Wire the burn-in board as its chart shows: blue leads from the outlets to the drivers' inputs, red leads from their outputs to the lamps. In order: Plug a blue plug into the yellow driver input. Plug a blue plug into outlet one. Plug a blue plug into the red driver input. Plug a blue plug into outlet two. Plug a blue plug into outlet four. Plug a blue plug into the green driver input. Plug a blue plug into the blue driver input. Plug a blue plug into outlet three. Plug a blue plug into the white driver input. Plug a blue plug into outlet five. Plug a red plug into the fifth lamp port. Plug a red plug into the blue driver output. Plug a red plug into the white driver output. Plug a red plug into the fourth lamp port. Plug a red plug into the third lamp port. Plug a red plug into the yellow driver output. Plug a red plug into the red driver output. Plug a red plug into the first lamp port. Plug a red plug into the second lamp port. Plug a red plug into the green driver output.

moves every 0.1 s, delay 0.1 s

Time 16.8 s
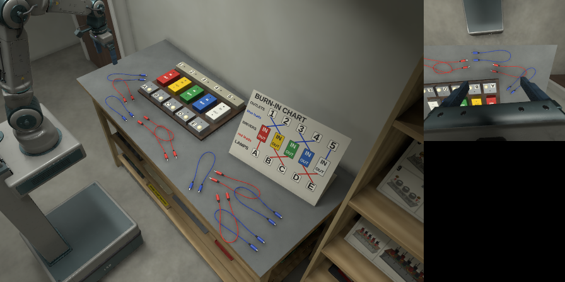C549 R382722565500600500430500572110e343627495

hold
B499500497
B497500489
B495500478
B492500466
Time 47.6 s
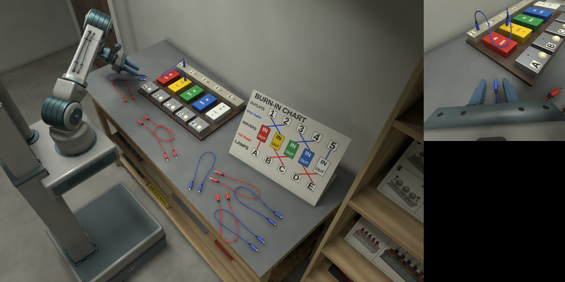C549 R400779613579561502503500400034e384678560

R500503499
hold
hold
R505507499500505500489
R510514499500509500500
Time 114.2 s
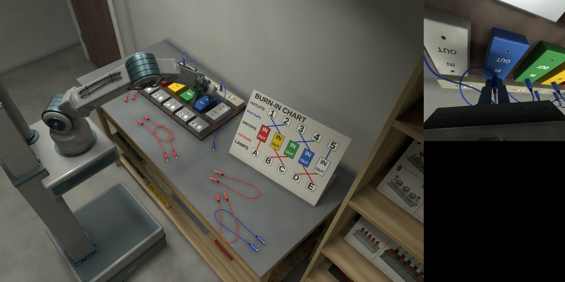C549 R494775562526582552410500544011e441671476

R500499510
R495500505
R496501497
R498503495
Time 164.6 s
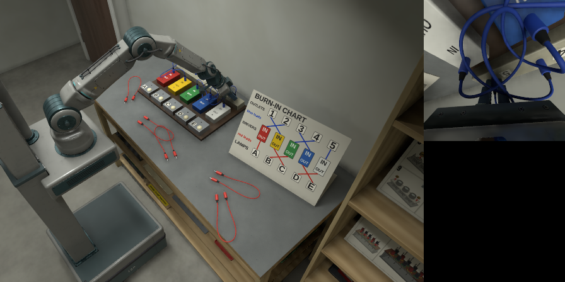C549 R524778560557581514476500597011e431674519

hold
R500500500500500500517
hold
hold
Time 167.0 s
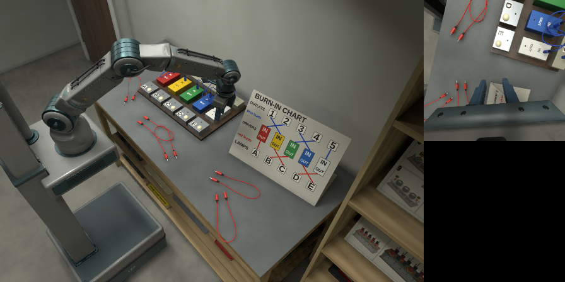C549 R502747495483598508545500589034e432658472

R496519450508513513500
R496521452509513513500
R497524453509513512500
R497526455510513511500
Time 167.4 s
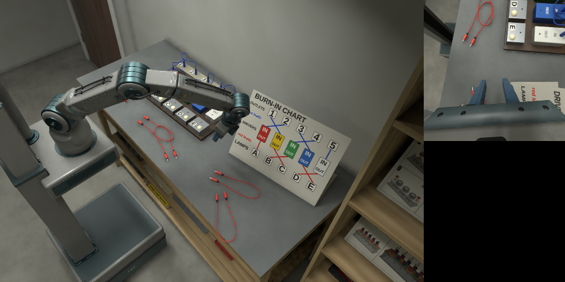C549 R501755473468591525561500579034e438670457

R496529457510513511500
R497534461511513510500
R498538467511513509500
R498536475510511508500
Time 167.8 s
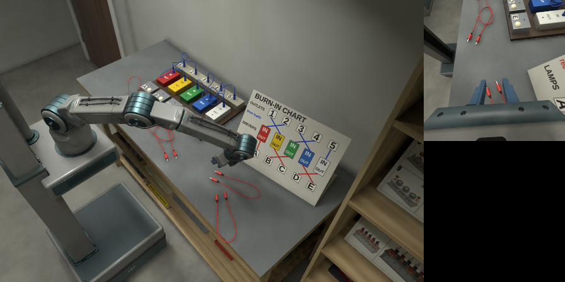C549 R500767455461580545575500566034e442688443

R499530483508509506500
R500520491505506504500
hold
hold
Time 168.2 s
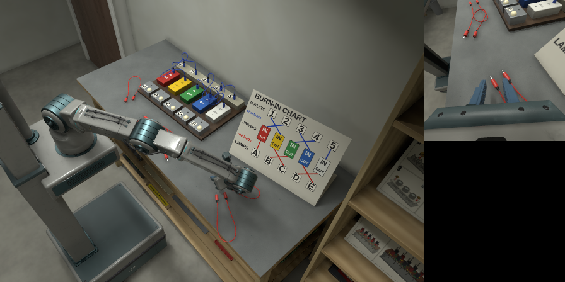C549 R499780447461570560584500555034e444708436

hold
hold
R497508505501497500497
R494515509501495500500
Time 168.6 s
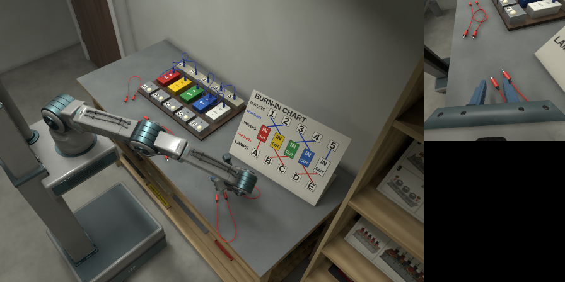C549 R499780447461570560584501555034e444708436

R495520510500495500500
R497519506500496499500
R498515503500498500500
R499510501
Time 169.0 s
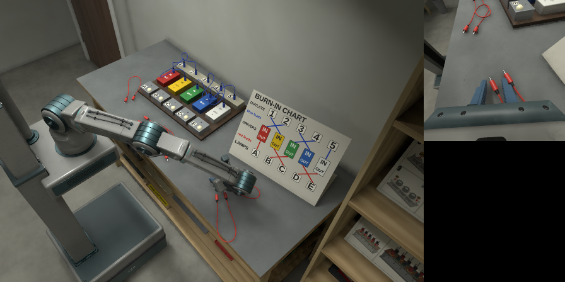C549 R497787450457569558580500560031e445711438

R500505500
hold
hold
hold
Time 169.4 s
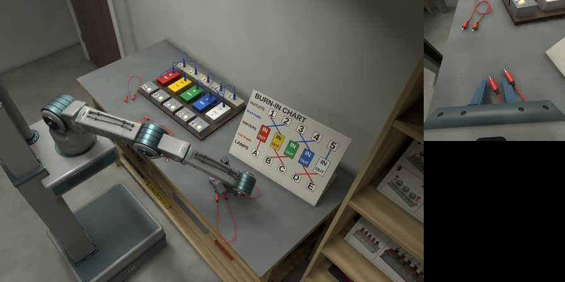C549 R497790451456569558580500560031e445714438

R500500499
hold
hold
R500499500
R500499500500500499484
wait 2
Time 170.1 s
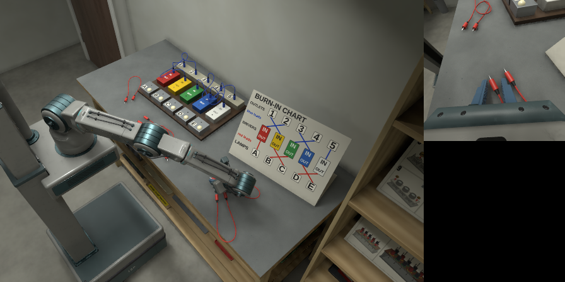C549 R497790450457569558580500560015e445713438

hold
R500500500500500500493
R500500500500500500493
R500500500500500501494
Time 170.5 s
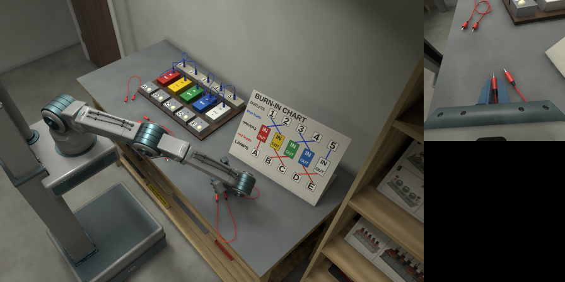C549 R497790450457569558580499560011e445713438

R500500500500500500494
R500500500500500500495
hold
hold
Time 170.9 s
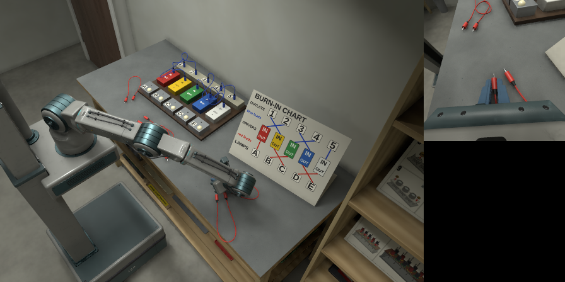C549 R497790450457569558580500560011e445713438

hold
hold
hold
R500489501498497498500
R500477502495492496500
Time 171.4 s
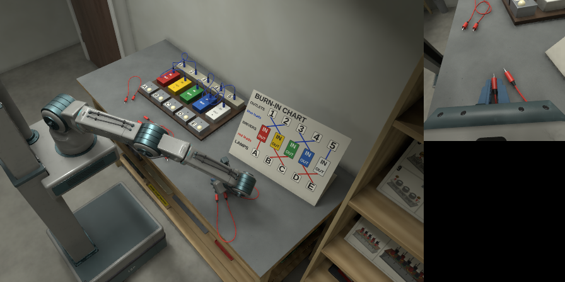C549 R497789450456569557580500561011e445713438

R499466504492486493500
R498461506490482491500e496448515
R498457509490479489500e492444517
R498457511491478488500
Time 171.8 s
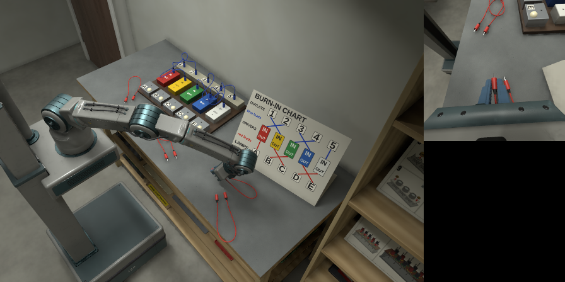C549 R497775452455580539565500576011e444696443

R498459514492478487500
R497460517492478487500
R496461520493479486500
R496463523495479486500
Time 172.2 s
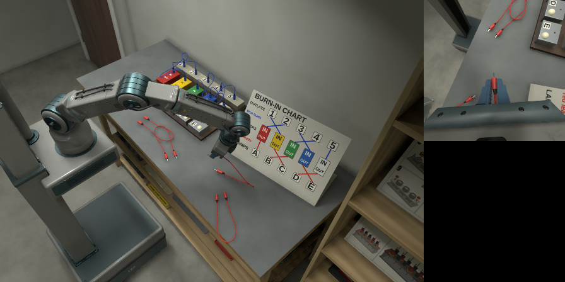C549 R496757459463592515536500593011e438672451

R495466526496478485500
R494469529497478485500
R493471532499479485500
R494474534500479485500
